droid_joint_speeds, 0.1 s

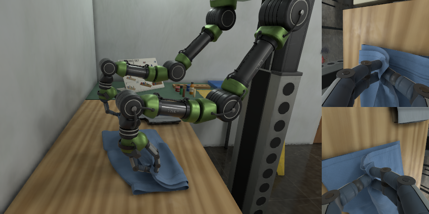R joints -10 39 63 -2 -92 -164, 630 -104 919, -50 7 -86, -86 9 51, 0, tips 0 -14 143, 12 -1 145, -12 -1 145. L joints 9 27 75 -1 -100 165, 544 319 887, -61 9 -79, 78 -7 -62, 0, tips 0 18 143, 12 3 145, -12 2 145. Torso joints 645. Base. Camera 688 906 1312, -24 -91 -33, -97 24 4

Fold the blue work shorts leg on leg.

[0.01, 0.17, -0.55, -0.03, 0.42, -0.02, 1.00, 0.000, 0.000, 0.000, 0.000, 0.000, 0.000, 0.000, 0.000, 0.000, -0.02, 0.08, -0.26, -0.03, 0.15, 0.01, 1.00, 0.000, 0.000, 0.000, 0.000, 0.000, 0.000, 0.000, 0.000, 0.000, 0.000, 0.000, 0.000, 0.00]
